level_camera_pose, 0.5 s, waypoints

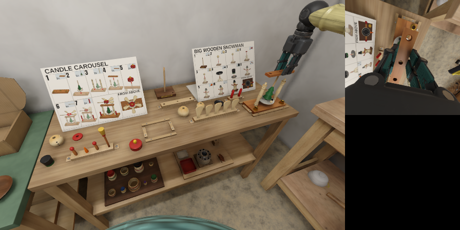R 549 348 706, 0 100 0, 32 0 -95, 29. Base. Head 3 43. Camera 1393, 0 68 73, 100 0 0
R637587427500600500532500405029 B500500500 E500500

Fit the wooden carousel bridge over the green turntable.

R637590427499600500532500405000
